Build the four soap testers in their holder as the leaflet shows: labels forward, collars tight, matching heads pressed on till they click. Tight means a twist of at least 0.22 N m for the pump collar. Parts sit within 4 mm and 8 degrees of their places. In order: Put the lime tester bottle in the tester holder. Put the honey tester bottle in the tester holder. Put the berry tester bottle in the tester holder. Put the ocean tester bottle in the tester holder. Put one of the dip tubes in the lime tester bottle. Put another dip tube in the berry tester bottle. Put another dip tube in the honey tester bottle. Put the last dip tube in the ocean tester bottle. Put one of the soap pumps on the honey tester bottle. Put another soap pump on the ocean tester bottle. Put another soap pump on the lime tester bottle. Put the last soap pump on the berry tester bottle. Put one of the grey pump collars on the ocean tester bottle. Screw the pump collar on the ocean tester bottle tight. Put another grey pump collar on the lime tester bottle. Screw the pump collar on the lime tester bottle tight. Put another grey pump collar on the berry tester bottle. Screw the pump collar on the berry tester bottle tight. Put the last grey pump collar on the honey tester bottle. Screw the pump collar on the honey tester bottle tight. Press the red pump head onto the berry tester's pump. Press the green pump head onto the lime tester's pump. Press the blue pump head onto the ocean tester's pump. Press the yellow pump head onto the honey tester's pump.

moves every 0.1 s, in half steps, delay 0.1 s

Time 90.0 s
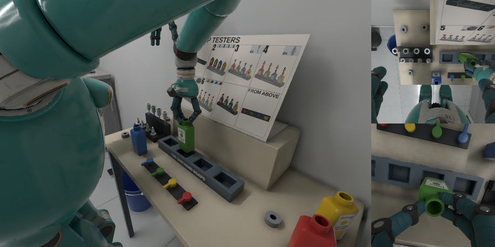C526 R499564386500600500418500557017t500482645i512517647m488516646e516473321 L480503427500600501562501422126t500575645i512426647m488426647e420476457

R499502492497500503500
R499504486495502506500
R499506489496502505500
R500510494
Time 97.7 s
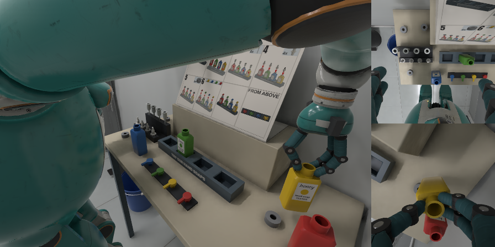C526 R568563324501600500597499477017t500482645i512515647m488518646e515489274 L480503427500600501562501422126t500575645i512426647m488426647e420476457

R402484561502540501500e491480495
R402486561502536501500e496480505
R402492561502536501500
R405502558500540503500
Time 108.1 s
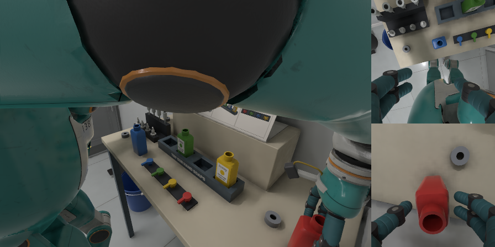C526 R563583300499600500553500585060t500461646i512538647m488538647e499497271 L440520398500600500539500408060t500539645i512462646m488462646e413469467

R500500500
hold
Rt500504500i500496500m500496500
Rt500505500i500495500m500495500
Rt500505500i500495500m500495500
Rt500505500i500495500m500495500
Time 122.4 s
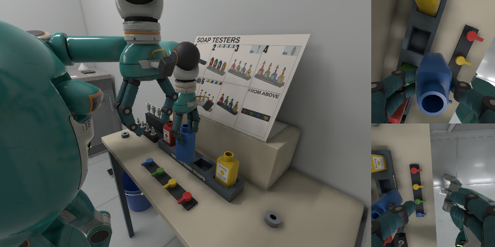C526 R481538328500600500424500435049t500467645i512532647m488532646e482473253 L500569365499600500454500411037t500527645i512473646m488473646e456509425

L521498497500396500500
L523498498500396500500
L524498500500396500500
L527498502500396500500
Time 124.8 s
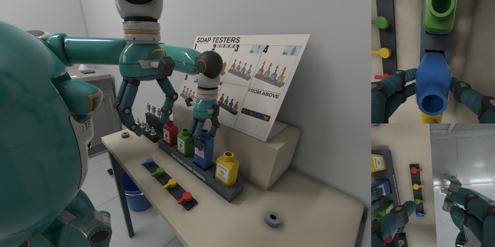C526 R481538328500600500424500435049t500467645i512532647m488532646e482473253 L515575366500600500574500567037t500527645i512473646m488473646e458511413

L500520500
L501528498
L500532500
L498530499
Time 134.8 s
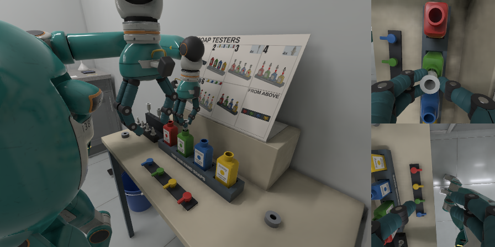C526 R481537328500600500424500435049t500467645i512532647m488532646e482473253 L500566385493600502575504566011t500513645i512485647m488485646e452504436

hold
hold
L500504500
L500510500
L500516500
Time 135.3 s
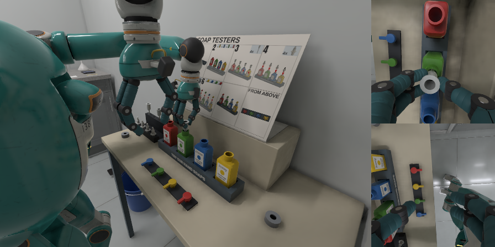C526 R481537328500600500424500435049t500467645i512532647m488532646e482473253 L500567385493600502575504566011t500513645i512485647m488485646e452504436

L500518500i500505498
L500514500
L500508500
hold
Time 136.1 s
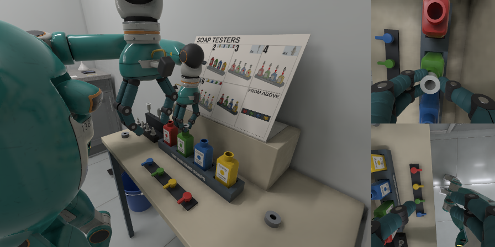C526 R481537328500600500424500435049t500467645i512532647m488532646e482473253 L500570385493600502575504566012t500514645i512485646m488485646e452506436

L500500500500502500500t500499500i500501500m500501500
Lt500501500i500498500m500499500
Lt500503500i500497500m500497500
L500500500500502500500t500504500i500496500m500496500
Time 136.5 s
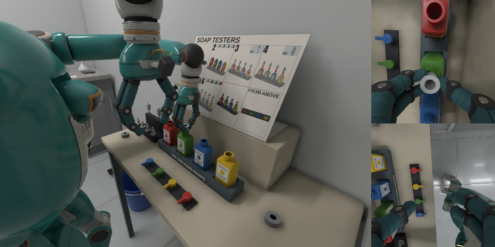C526 R481537328500600500424500435049t500467645i512532647m488532646e482473253 L500570385493600502576504565013t500515646i512484647m488485647e452506436

hold
L500504500500500500500t500503500i500499500m500499500
L500510500500496500500
L500512500
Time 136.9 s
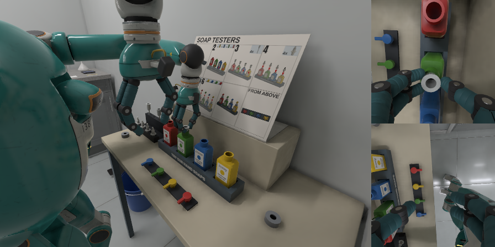C526 R481537328500600500424500435049t500467645i512532647m488532646e482473253 L500571385493600502576504565020t500518646i512481647m488482647e452506436

L500512500
hold
hold
hold
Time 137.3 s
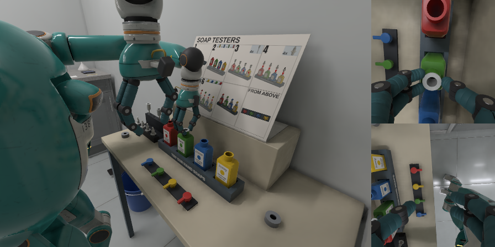C526 R481538328500600500424500435049t500467645i512532647m488532646e482473253 L500573385493600502575504566022t500520646i512481647m488481647e452508436

Lt500504499i500497499m500496500
L502500501500502500500t500510499i500491499m500489500
Lt500511499i500490499
L500498500498502499500t500506500i500494500m500494500
L496482502498500493500
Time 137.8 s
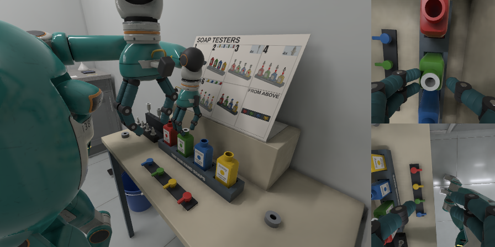C526 R481538328500600500424500435049t500467645i512532647m488532646e482473253 L500573385493600502576504565036t500527645i512475646m488474647e452508436

L488466511498498487500
L470460535498498490500t500499500
L449468559498498496500
L433482577
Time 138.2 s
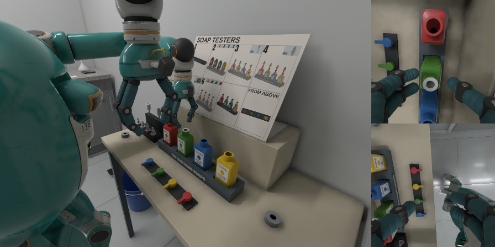C526 R481537328500600500424500435049t500467645i512532647m488532646e482473253 L496566390500600500575500566040t500529645i512472646m488472647e448504444

L427492585
L425498589
L425500589
L425502589
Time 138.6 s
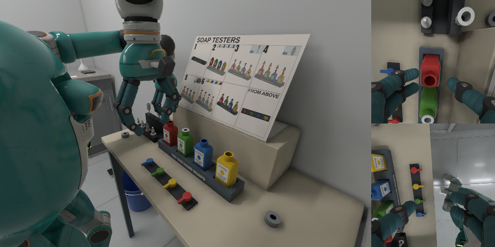C526 R481538328500600500424500435049t500467645i512532647m488532646e482473253 L480564409501600500575500566040t500529645i512472646m488472647e433502463

L428502589e405484563
L431500591
L434500594
L440500599
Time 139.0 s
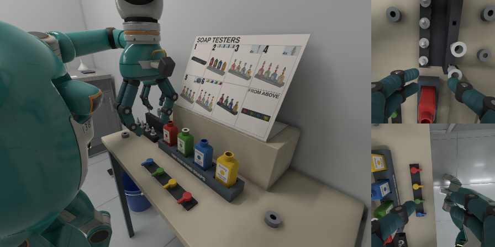C526 R481538328500600500424500435049t500467645i512532647m488532646e482473253 L464565429500600499575500566040t500529645i512472646m488472647e412499478

L448502603
L456506605
L467514602
L478530577
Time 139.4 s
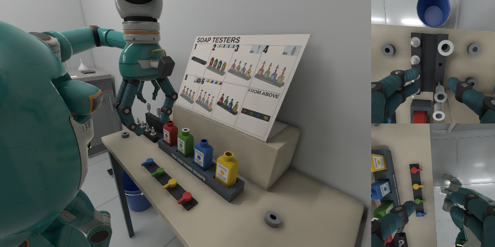C526 R481537328500600500424500435049t500467645i512532647m488532646e482473253 L453566452500600499575501566040t500529645i512472646m488472647e389497484

L488546548503500500500
L494552522
L499544504e504510501
L501524498500500500500
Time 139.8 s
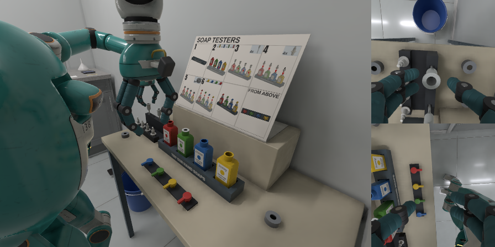C526 R481538328500600500424500435049t500467645i512532647m488532646e482473253 L451575461500600500575500566040t500529645i512472646m488472647e382499485

hold
hold
hold
L500500500t500496500i500503500m500505500
Li500504500
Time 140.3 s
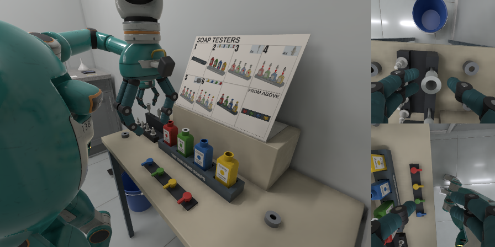C526 R481538328500600500424500435049t500467645i512532647m488532646e482473253 L451577461500600500575500566040t500529645i512472646m488472647e383499485

Lt500496500i500504500m500505500
Lt500496500i500504500m500505500
Lt500496500i500504500m500505500
Lt500496500i500504500m500505500
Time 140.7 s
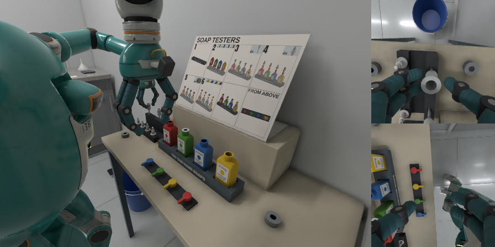C526 R481537328500600500424500435049t500467645i512532647m488532646e482473253 L451577461500600500575500566029t500524645i512477646m488478647e383499485

Lt500496500i500504500m500505500
Lt500496500i500504500m500505500
Lt500496500i500504500m500505500
Lt500496501i500504501m500505500
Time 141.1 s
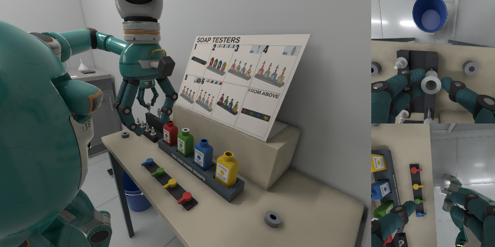C526 R481537328500600500424500435049t500467645i512532647m488532646e482473253 L451577461500600500575500566019t500519645i512481646m488484647e383499485

Lt500496501i500504501m500505500
Lt500495500i500505500m500506500
L500496500i500506500m500506500
L500476500i500503499m500502499
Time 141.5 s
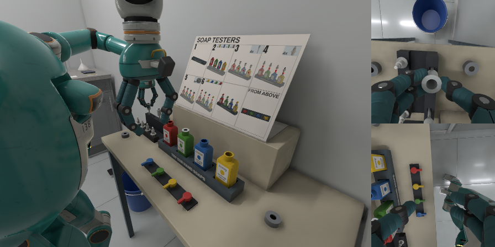C526 R481537328500600500424500435049t500467645i512532647m488532646e482473253 L451577461500600500575500566012t500515646i512485647m488488647e383499485

L500450500t500494498i500504498m500503498
L500424500
L501410496
L508414470
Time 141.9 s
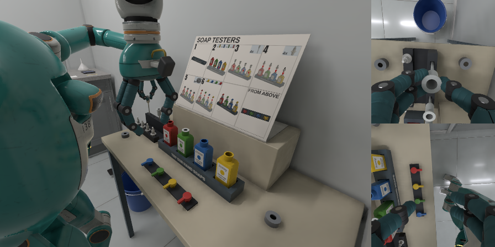C526 R481537328500600500424500435049t500467645i512532647m488532646e482473253 L451564461500600500575500566011t500515646i512485647m488488647e381496485

L518428439
L529450411e564486490
L538468392e588490484
L549476386e603494476
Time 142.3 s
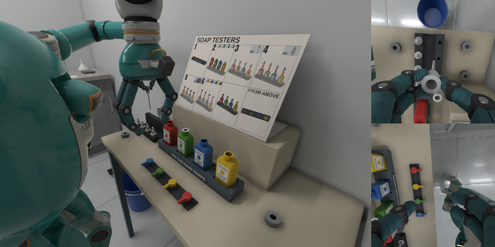C526 R481537328500600500424500435049t500467645i512532647m488532646e482473253 L456550445500600500575500566010t500514646i512485647m488488647e389491483

L558480391
L566478396
L571480400
L575480404
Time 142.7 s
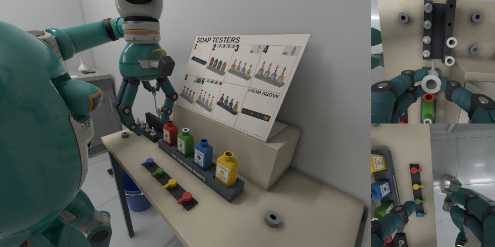C526 R481538328500600500424500435049t500467645i512532647m488532646e482473253 L469546422500600500575500566010t500514646i512485647m488488647e413490475

L572484411
L556494429
L538500453
L518502479
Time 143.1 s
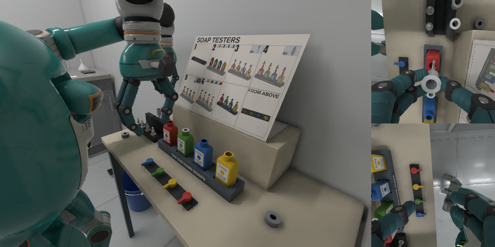C526 R481538328500600500424500435049t500467645i512532647m488532646e482473253 L482543405499600500575500566010t500514646i512485647m488488647e433489461

hold
hold
hold
L503504500497500503500
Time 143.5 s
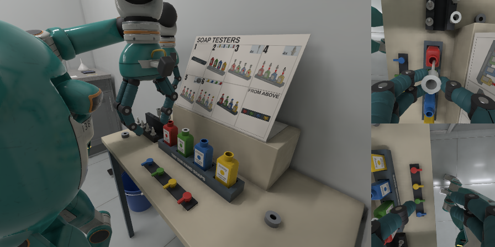C526 R481537328500600500424500435049t500467645i512532647m488532646e482473253 L484543403500600500575500566010t500514646i512485647m488488647e435490458

L507510498495500506500
L504514498
L500518500
L500526500
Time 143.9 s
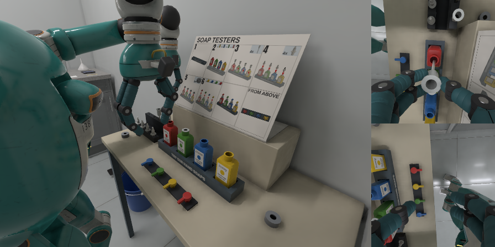C526 R481538328500600500424500435049t500467645i512532647m488532646e482473253 L485545402497600498575504566010t500514646i512485647m488488647e436491458

L500538500
L500550500
L500558500e503524503
L500558500e503524503
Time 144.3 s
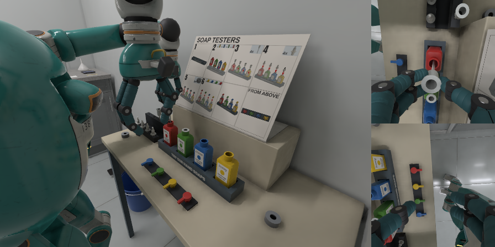C526 R481538328500600500424500435049t500467645i512532647m488532646e482473253 L485555402497600498575503566010t500514646i512485647m488488647e436496459

L500554500e503526503
L500542500
L500528500
L500514500
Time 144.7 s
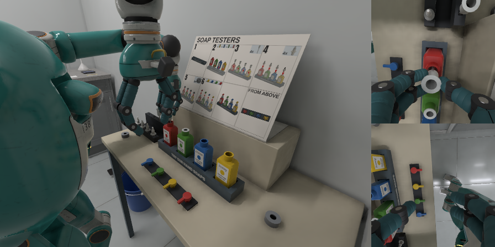C526 R481538328500600500424500435049t500467645i512532647m488532646e482473253 L485565402497600498575504566010t500514646i512485647m488488647e437501459

hold
hold
hold
L500504500500500503500
L500510500
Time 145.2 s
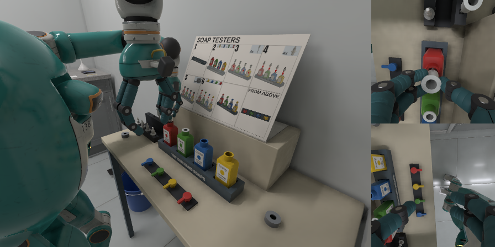C526 R481537328500600500424500435049t500467645i512532647m488532646e482473253 L485566402497600498575504566010t500514646i512485647m488488647e437502459

L500516500500500503500
L500518500
L500514500
L500506500
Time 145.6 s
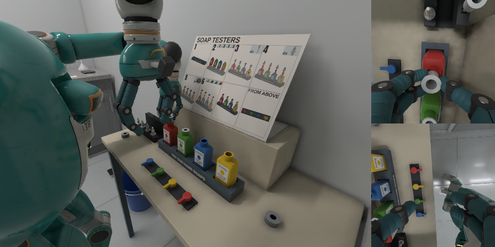C526 R481538328500600500424500435049t500467645i512532647m488532646e482473253 L485570402495600498575505566010t500514646i512485647m488488647e438504459

L500502500
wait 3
Lt500498499i500502499m500502499
L500500500500502500500t500499500i500501500m500501500
Lt500502500i500498500m500498500
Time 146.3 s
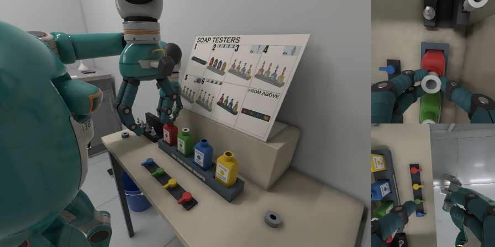C526 R481537328500600500424500435049t500467645i512532647m488532646e482473253 L485571402495600498575505566010t500514646i512485647m488488647e438504459

L500500500500502500500t500503500i500497500m500497500
L500500500500502500500t500504500i500496500m500496500
Lt500505500i500496500m500494500
L500504500t500503500i500499500
